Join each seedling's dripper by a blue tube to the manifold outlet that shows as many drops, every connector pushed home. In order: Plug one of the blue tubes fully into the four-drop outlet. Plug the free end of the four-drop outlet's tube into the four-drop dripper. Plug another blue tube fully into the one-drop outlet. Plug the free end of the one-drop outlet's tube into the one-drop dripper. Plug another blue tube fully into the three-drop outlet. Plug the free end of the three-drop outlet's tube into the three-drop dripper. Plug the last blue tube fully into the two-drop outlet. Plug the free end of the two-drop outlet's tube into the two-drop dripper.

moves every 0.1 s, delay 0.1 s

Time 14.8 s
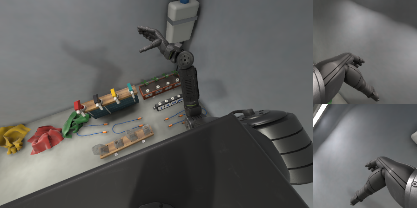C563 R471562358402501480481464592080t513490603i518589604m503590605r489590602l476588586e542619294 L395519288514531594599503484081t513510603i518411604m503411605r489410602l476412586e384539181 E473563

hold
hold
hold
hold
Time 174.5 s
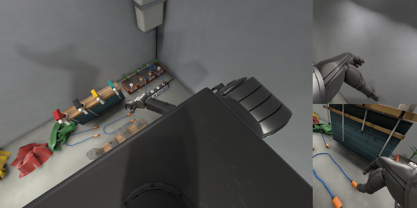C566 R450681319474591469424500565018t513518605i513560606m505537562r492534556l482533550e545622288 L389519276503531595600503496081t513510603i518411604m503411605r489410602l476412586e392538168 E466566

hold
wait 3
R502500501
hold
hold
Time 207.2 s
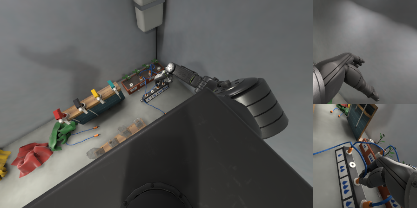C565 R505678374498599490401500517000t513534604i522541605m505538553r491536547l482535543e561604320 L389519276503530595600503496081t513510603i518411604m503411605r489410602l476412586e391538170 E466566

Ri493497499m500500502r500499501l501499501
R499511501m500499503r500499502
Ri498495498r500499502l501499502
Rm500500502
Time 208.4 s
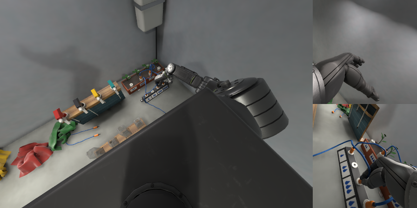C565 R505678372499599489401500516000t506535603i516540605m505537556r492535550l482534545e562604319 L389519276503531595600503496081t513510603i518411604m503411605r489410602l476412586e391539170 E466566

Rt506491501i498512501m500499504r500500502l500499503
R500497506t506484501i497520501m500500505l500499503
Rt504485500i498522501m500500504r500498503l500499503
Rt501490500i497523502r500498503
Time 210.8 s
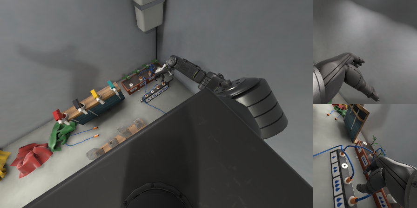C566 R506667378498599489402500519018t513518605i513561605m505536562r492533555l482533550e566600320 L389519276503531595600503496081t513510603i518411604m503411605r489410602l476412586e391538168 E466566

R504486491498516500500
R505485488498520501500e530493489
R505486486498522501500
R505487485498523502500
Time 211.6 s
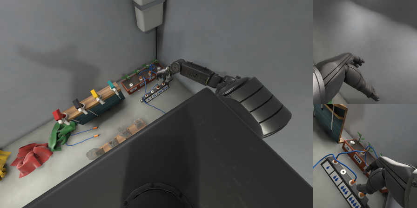C566 R509659369491599488422500562018t513518605i513561605m505536562r492533555l482533550e584597312 L389519276503531595600503496081t513510603i518411604m503411605r489410602l476412586e391538168 E466566

R507492481498524503500
R507493480498524503500
R507494480498523503500
R508495479498523502500
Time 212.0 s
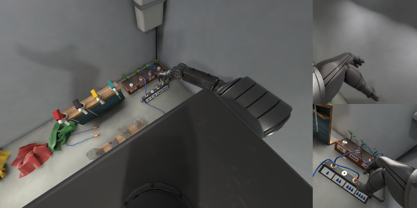C566 R510657363485598489442500581018t513518605i513561605m505536562r492533555l482533550e588599303 L389519276503531595600503496081t513510603i518411604m503411605r489410602l476412586e391538168 E466566

R508496478498523502500
R509497476498523503500
R509497475499524503500
R510498474499524503500
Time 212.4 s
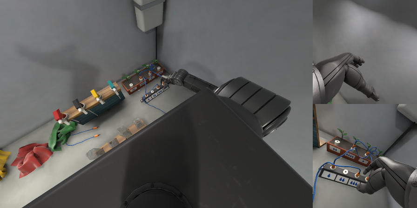C566 R513656356479597492465500594018t513518605i513561605m505536562r492533555l482533550e589604291 L389519276503531595600503496081t513510603i518411604m503411605r489410602l476412586e391538168 E466566

R510499472499523503500
R511501469499523504500
R512503466500523504500
R513506462500523505500
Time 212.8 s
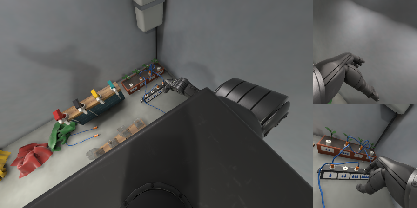C566 R516656346473596497492500600018t513518605i513561605m505536562r492533555l482533550e587610274 L389519276503531595600503496081t513510603i518411604m503411605r489410602l476412586e391538168 E466566

R515509457500523505500e487504432
R516515451501521506500e486497426
R517522446501519506500e486489424
R517532446501515507500e492483436
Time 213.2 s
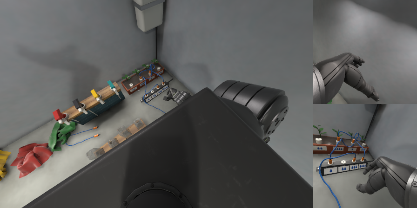C566 R521660332467594506517500599018t513518605i513561605m505536562r492533555l482533550e582610250 L389519276503531595600503496081t513510603i518411604m503411605r489410602l476412586e391538169 E466566

R515540450501512506500e499481454
R511546460501508505500e502487475
R507548470501505504500e499495489
R504540481e499500500
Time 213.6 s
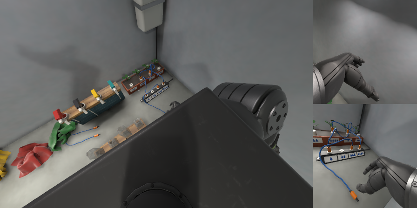C566 R525674318462592511528500596018t513518605i513561605m505536562r492533555l482533550e582605238 L389519276503531595600503496081t513510603i518411604m503411605r489410602l476412586e391538169 E466566

R502530489e501503506
R501516496e502502507
Re502502505
hold
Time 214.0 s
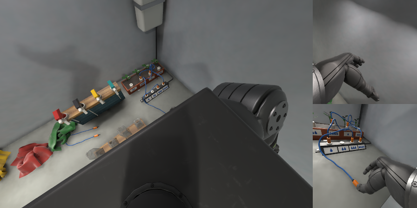C566 R525682315461591512529500596018t513518605i513561605m505536562r492533555l482533550e582606239 L389519276503531595600503496081t513510603i518411604m503411605r489410602l476412586e391538169 E466566

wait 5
R500500501
hold
hold
hold
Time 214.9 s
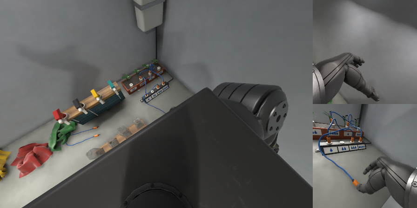C566 R525681315461592512529500596018t513518605i513561605m505536562r492533555l482533550e582606240 L389519276503531595600503496081t513510603i518411604m503411605r489410602l476412586e391538169 E466566

R500503500501501500500e499501501
R500507501e497503502
R499514501503502500500e493506503
R497520502504502500500e488509503
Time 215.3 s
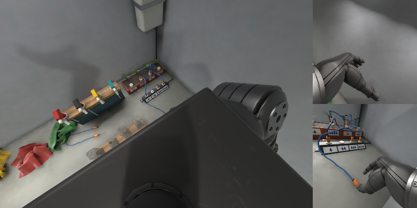C566 R525683315462591513530499595018t513518605i513561605m505536562r492533555l482533550e581606240 L389519276503531595600503496081t513510603i518411604m503411605r489410602l476412586e391538169 E466566

R496522501504502500500e488510505
R497521501503501500500e491509508
R497517501502501500500e495507510
R498514501e497506510
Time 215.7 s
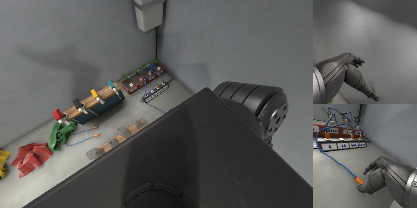C566 R524690315462591517532495595018t513518605i513561605m505536562r492533555l482533550e578609242 L389519276503531595600503496081t513510603i518411604m503411605r489410602l476412586e391538169 E466566

R499509501e498504507
R500506501t500503500i500498500
R501504501t500505500i500496500
Ri500496500
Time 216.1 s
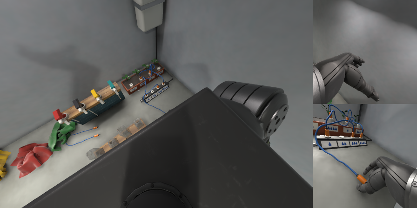C566 R523693316462591518532495595017t513518605i513560605m505536562r492533555l482533550e577611244 L389519276503531595600503496081t513510603i518411604m503411605r489410602l476412586e391538169 E466566

R501503501t500505500i500496500
Rt499505500i500496500
R500503502t499506500i500496500
Ri500496500
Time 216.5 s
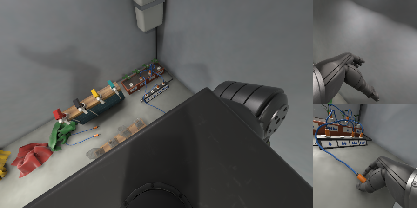C565 R523693316462591518532495595012t514520605i513555605m505536562r492533555l482533550e577611245 L389519276503531595600503496081t513510603i518411604m503411605r489410602l476412586e391538169 E466566

R500502502t499507499i500495500
R500500502t498507499i500495500
R500497502i500495500
R501494502t498505500i500495500
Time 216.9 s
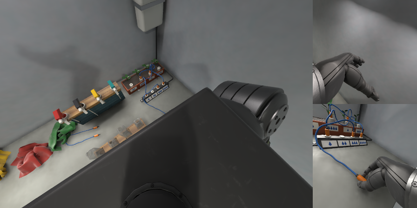C566 R523693316462591518532495595004t513526605i513550606m505536562r492533555l482533550e577611244 L389519276503531595600503496081t513510603i518411604m503411605r489410602l476412586e391538169 E466566

R501493501t500503499i501496498
R501494500t502509497i502490496m500500498r500501498l501500498
Rt503516494i503485493m500500497r500500497
hold
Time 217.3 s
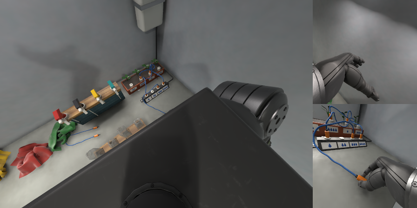C566 R523691316462591518532495595002t513527604i514548605m505537561r492534554l482533549e578610244 L389519276503531595600503496081t513510603i518411604m503411605r489410602l476412586e391538169 E466566

Rt502516494i502485494m500500497r500500498l501500498
Rm500500497r500500498
Rr500500498l500500498
Rm500500497r500500498l500500498
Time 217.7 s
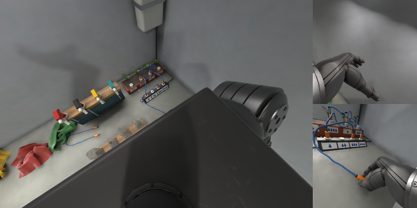C566 R523691316462591518532495595002t513528604i513548605m505537557r492533551l482533546e578610244 L389519276503531595600503496081t513510603i518411604m503411605r489410602l476412586e391538169 E466566

hold
Rm500500498r500500498l500501498
R502498502500499500500t503515495m500500498r500501498
R504496505500498499500
R509493511499495498500
R516490519499491497500t502514495i502486495m500501499r500501499l500501499
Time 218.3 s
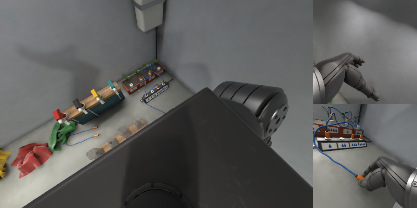C566 R524690317462591518531494595002t514528604i513548605m505537554r492534549l482534544e580610246 L389519276503531595600503496081t513510603i518411604m503411605r489410602l476412586e391538169 E466566

R522488527498486495500
R527489533497482494500e545480558
R529491537497480493500e543475566
R530495538497479493500m500500499r499501499e537472568
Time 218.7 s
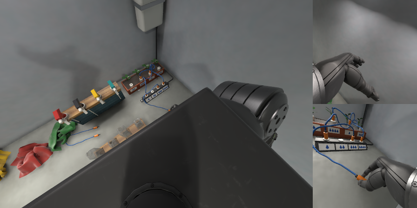C566 R531686325465593510515495599003t514528604i513548605m506538553r492535548l482535543e593604262 L389519276503531595600503496081t513510603i518411604m503411605r489410602l476412586e391538169 E466566

R531498539498479493500e528471566
R531501538498479492500
R531505539499480492500
R532509539499480492500
